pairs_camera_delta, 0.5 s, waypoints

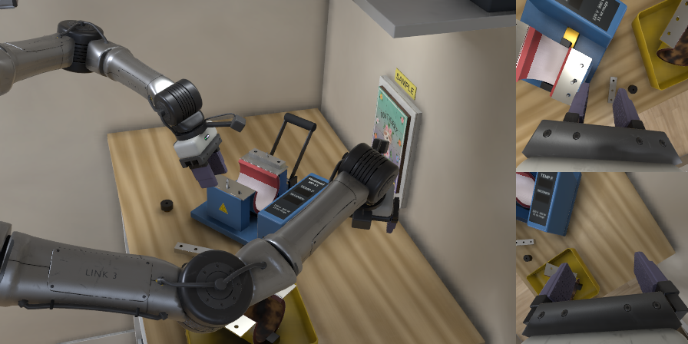R 185 82 1263, 7 46 88, 98 11 -13, 94. L -94 6 1466, 37 84 39, -35 52 -78, 40. Camera 1003, 2 -83 -56

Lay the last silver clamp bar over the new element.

R: position x=+0 y=+0 z=+0 | L: position x=-34 y=+98 z=+15 rotation rx=+0.2 ry=-4.0 rz=-2.1
